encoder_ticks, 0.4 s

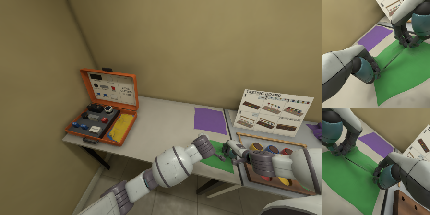R joints 16 92 -57 130 -2 -45 102, 381 -450 821, 2 0 -100, 98 -21 2, 0, tips 25 57 149, 31 77 154, 6 68 154. L joints 33 0 -66 104 -5 -83 39, 442 -295 821, 2 0 -100, -87 49 -1, 0, tips 21 -45 153, 29 -64 154, 6 -62 154. Torso joints 543. Base. Head -5 45. Camera 142 -7 1524, 70 -6 -71, -9 -100 0
2232,3093,1395,3523,2028,1531,3206,0,25,57,149,31,77,154,6,68,154,2424,2047,1300,3230,1989,1107,2492,0,21,-45,153,29,-64,154,6,-62,154,543,0,0,2048,1990,2560

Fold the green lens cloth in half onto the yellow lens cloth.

2233,3096,1396,3525,2032,1531,3204,0,24,70,143,30,63,149,7,59,150,2424,2047,1300,3231,1988,1105,2491,0,24,-71,142,29,-47,147,7,-55,150,542,0,0,2048,1990,2560
